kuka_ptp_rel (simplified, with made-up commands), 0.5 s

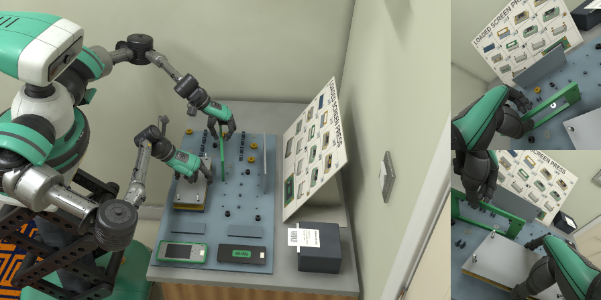R joints 82 22 -91 117 32 -90 102, 450 58 58, 5 14 -99, 100 -9 4, 87, tips 15 -4 125, 24 98 127, 6 99 126, -10 43 56, -22 42 51. L joints 73 65 -68 122 46 -77 65, 524 222 101, 0 0 -100, -99 -14 0, 18, tips 15 -30 125, 24 -64 126, 6 -63 126, -10 -40 66, -21 -39 59. Torso joints 219. Base. Camera 680 -966 1080, -9 75 -66, 99 10 -2

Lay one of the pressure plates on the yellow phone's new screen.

R: PTP_REL {A1 -0.84, A2 -0.08, A3 -1.36, A4 -0.77, A5 -1.50, A6 1.16, A7 0.64}
R: GRIP(72.7)
L: PTP_REL {A1 0.09, A2 0.03, A3 0.07, A4 0.06, A5 0.09, A6 -0.08, A7 -0.02}
L: GRIP(18.0)
